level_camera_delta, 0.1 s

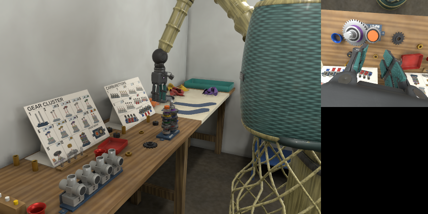R -1 367 1452, 0 100 0, -63 0 -77, 44. Base. Camera 601, 1 28 96, 100 -2 0

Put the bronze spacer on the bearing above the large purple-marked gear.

R463536513500505500500 B500500500
